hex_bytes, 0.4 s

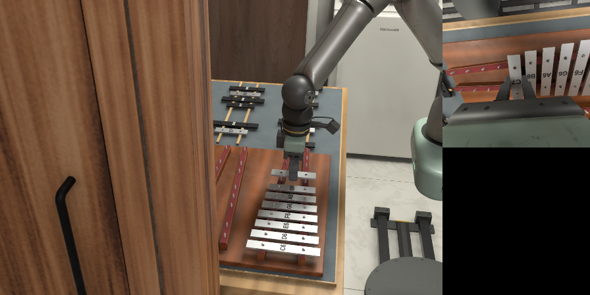R 160 777 1112, 0 100 0, -21 0 -98, 24. Base. Camera 1714, -2 53 85, 100 3 0

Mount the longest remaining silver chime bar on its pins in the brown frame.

8068008C080780D7F2CFC800800800
